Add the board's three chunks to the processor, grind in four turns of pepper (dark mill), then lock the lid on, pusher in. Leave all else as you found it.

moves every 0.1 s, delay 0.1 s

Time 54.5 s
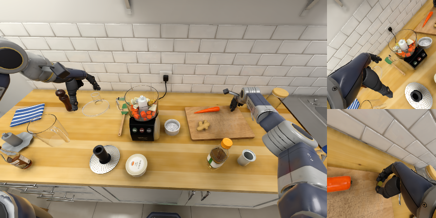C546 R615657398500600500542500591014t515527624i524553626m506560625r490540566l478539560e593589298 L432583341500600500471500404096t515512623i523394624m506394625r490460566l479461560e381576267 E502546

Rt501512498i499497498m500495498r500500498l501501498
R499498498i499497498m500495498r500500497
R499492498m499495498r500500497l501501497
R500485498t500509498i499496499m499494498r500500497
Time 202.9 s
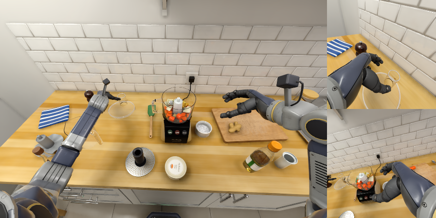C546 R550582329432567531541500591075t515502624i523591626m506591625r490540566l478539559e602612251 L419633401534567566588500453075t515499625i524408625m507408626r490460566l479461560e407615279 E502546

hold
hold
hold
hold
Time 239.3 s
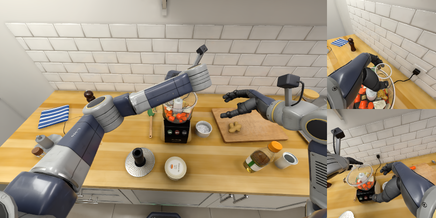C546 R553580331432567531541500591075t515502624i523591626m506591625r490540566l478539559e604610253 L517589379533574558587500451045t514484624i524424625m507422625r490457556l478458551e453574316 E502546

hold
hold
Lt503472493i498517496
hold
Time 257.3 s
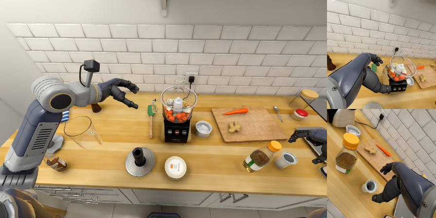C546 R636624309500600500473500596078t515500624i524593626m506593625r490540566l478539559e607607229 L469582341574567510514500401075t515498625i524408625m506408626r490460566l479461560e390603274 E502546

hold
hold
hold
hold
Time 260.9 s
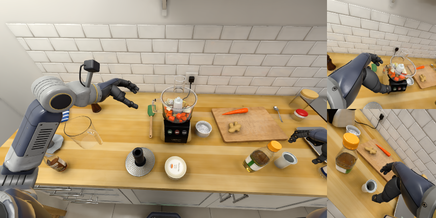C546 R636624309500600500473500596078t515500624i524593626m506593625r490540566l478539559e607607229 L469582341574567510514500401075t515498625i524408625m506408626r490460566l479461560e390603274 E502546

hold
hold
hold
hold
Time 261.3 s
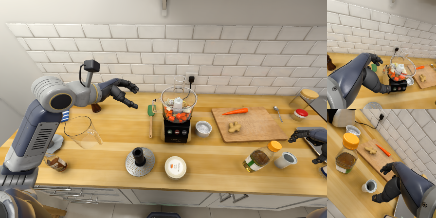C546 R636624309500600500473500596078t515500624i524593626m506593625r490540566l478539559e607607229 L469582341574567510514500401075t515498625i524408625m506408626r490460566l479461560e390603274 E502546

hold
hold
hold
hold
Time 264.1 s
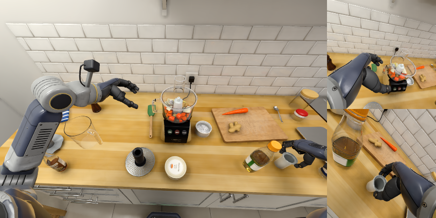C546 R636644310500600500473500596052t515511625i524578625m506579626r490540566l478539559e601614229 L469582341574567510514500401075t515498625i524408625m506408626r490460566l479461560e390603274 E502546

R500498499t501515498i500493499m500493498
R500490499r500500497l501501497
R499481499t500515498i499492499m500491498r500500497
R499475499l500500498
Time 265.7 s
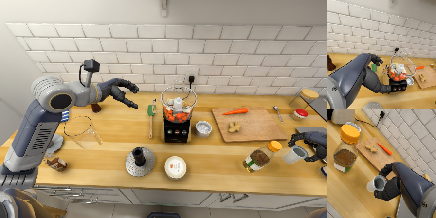C546 R637629310500600500473500596049t515514624i524577625m506578625r490542556l478541551e606609230 L469582341574567510514500401075t515498625i524408625m506408626r490460566l479461560e390603274 E502546

hold
hold
hold
hold
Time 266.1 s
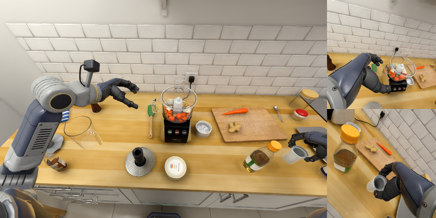C546 R637629310500600500473500596049t515514624i524577625m506578625r490542556l478541551e606609230 L469582341574567510514500401075t515498625i524408625m506408626r490460566l479461560e390603274 E502546

hold
hold
hold
hold
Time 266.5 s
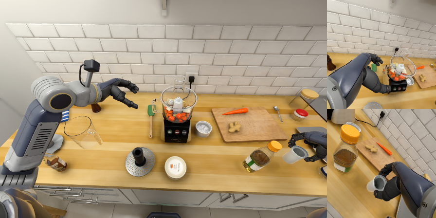C546 R637629310500600500473500596049t515514624i524577625m506578625r490542556l478541551e606609230 L469582341574567510514500401075t515498625i524408625m506408626r490460566l479461560e390603274 E502546

hold
hold
hold
hold
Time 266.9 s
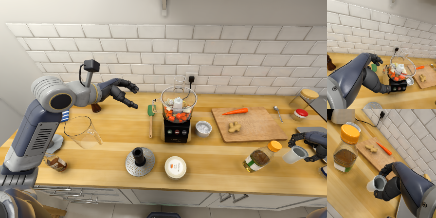C546 R637629310500600500473500596049t515514624i524577625m506578625r490542556l478541551e606609230 L469582341574567510514500401075t515498625i524408625m506408626r490460566l479461560e390603274 E502546

hold
hold
hold
hold
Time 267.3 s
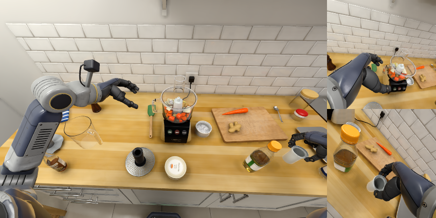C546 R637629310500600500473500596049t515514624i524577625m506578625r490542556l478541551e606609230 L469582341574567510514500401075t515498625i524408625m506408626r490460566l479461560e390603274 E502546

hold
hold
hold
hold
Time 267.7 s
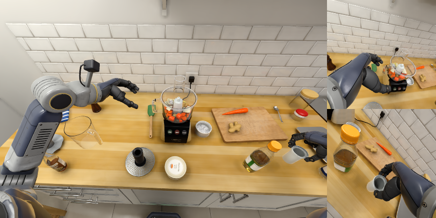C546 R637629310500600500473500596049t515514624i524577625m506578625r490542556l478541551e606609230 L469582341574567510514500401075t515498625i524408625m506408626r490460566l479461560e390603274 E502546

hold
hold
hold
hold
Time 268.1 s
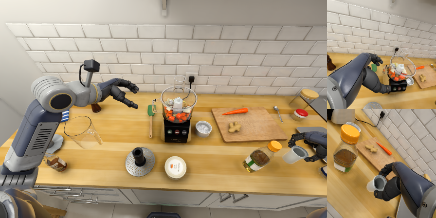C546 R637629310500600500473500596049t515514624i524577625m506578625r490542556l478541551e606609230 L469582341574567510514500401075t515498625i524408625m506408626r490460566l479461560e390603274 E502546

R491492503
R482484508501500500500e503497502
R473476513e505495504
R467470516501499500500
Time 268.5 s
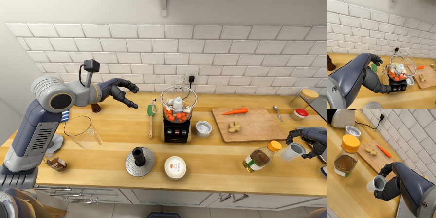C546 R632625313500600500474500596049t515514624i524577625m506578625r490542556l478541551e606608230 L469582341574567510514500401075t515498625i524408625m506408626r490460566l479461560e390603274 E502546

R462467518501499501500
R462466519502499501500
R462467519
R462467519501499501500e510485520
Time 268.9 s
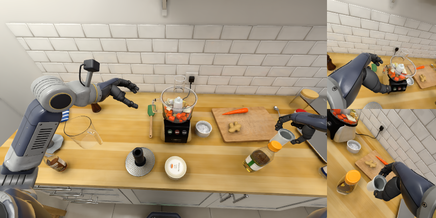C546 R616611322500600502472498596049t515514624i524577625m506578625r490542556l478541551e609605235 L469582341574567510514500401075t515498625i524408625m506408626r490460566l479461560e390603274 E502546

R461466519502499501500e510482522
R461466519
R462467519501498501500
R462467519501498501500
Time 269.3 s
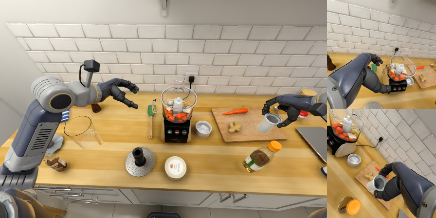C546 R599597331499600504471496596049t515514624i524577625m506578625r490542556l478541551e613598245 L469582341574567510514500401075t515498625i524408625m506408626r490460566l479461560e390603274 E502546

R462466519502499500500
R462466518502499500500e503473532
R462466518502499501500e500471533
R462467518e496471535
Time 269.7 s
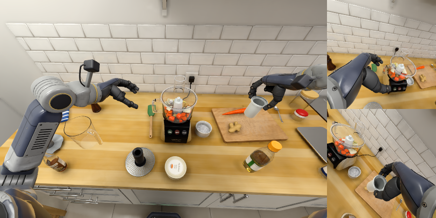C546 R583582339498600506469494595049t515514624i524577625m506578625r490542556l478541551e615587259 L469582341574567510514500401075t515498625i524408625m506408626r490460566l479461560e390603274 E502546

R462467519502499501500e492470536
R462467519e489469535
R461467519502499500500e486469534
R461468519502499500500e482470534
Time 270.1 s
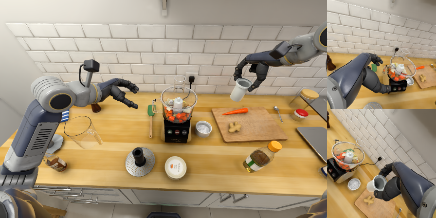C546 R566568348497600507468492594049t515514624i524577625m506578625r490542556l478541551e612574274 L469582341574567510514500401075t515498625i524408625m506408626r490460566l479461560e390603274 E502546

R459473520502499501500e478473533
R457478521502499501500e476476530
R455485522e474481528
R454493523502499500500e472485526
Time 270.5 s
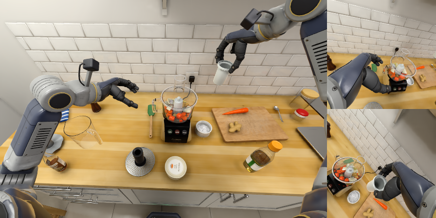C546 R549551362497599509467490594049t515514624i524577625m506578625r490542556l478541551e605556293 L470576345574567510514500401075t515498625i524408625m506408626r490460566l479461560e391597279 E502546

R453500523502498500500
R453503524502499501500
R454504523502499501500
R458505521
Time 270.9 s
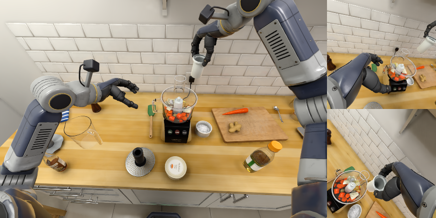C546 R536558371496599511465488593049t515514624i524577625m506578625r490542556l478541551e599558301 L478583343574567510514500401075t515498625i524408625m506408626r490460566l479461560e399604276 E502546

R467504516
R477502510502500500500e484496507
R490501504
R499500500
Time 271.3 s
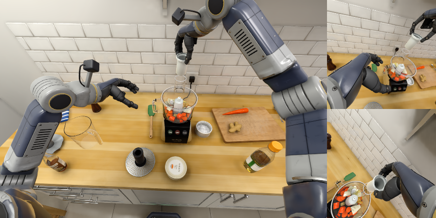C546 R523560378496599513464487592049t515514624i524577625m506578625r490542556l478541551e588556307 L478583342574567510514500401075t515498625i524408625m506408626r490460566l479461560e399604275 E502546

hold
hold
hold
hold
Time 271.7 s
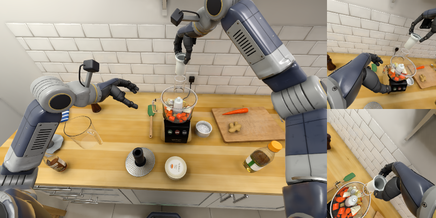C546 R523560378496599513464487592049t515514624i524577625m506578625r490542556l478541551e587555307 L478583343574567510514500401075t515498625i524408625m506408626r490460566l479461560e399604275 E502546

hold
hold
hold
hold
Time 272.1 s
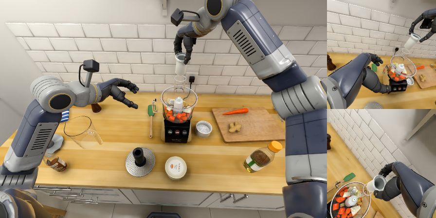C546 R523560378496599513464486592049t515514624i524577625m506578625r490542556l478541551e588555307 L478583343574567510514500401075t515498625i524408625m506408626r490460566l479461560e399604275 E502546

R501500499
hold
hold
R501499498
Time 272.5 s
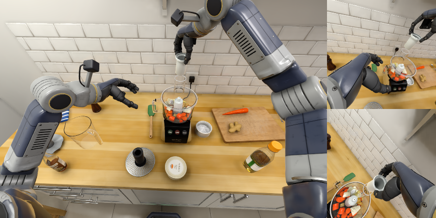C546 R523560378496599513464486592049t515514624i524577625m506578625r490542556l478541551e588556307 L478583343574567510514500401075t515498625i524408625m506408626r490460566l479461560e399604275 E502546

hold
hold
Ri499492499m500492499r499501499
hold
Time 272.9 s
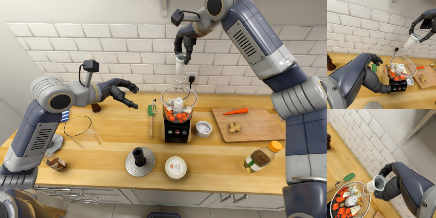C546 R523560378496599513464486592049t515514624i524577625m506578625r490542556l478541551e588556307 L478583343574567510514500401075t515498625i524408625m506408626r490460566l479461560e399604275 E502546

hold
hold
hold
hold
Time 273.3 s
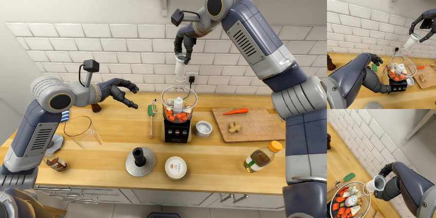C546 R523560378496599513464486592049t515514624i524577625m506578626r490543556l478542551e588556307 L478583343574567510514500401075t515498625i524408625m506408626r490460566l479461560e399604275 E502546

hold
hold
hold
hold
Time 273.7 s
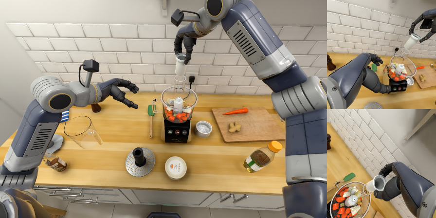C546 R523560378496599513464486592049t515514624i524577625m506578626r490543556l478542551e588556307 L478583343574567510514500401075t515498625i524408625m506408626r490460566l479461560e399604275 E502546

hold
hold
hold
hold
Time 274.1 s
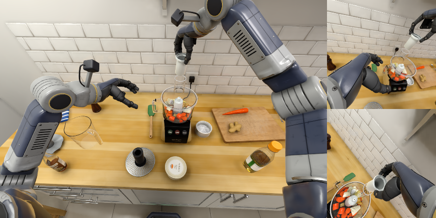C546 R523560378496599513464486592049t515514624i524577625m506578626r490543556l478542551e588556307 L478583343574567510514500401075t515498625i524408625m506408626r490460566l479461560e399604275 E502546

hold
hold
hold
hold
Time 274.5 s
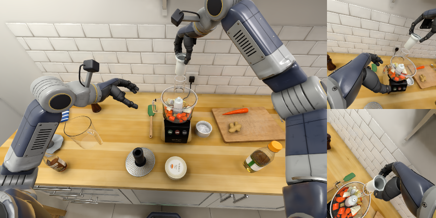C546 R523560378496599513464486592049t515514624i524577625m506578626r490543556l478542551e588556307 L478583343574567510514500401075t515498625i524408625m506408626r490460566l479461560e399604275 E502546

hold
hold
hold
hold
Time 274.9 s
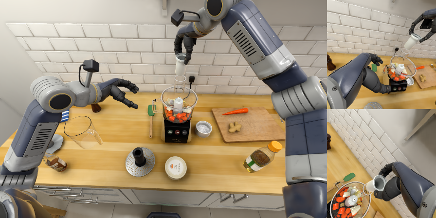C546 R523560378496599513464486592049t515514624i524577625m506578626r490543556l478542551e588556307 L478583343574567510514500401075t515498625i524408625m506408626r490460566l479461560e399604275 E502546

hold
hold
hold
hold
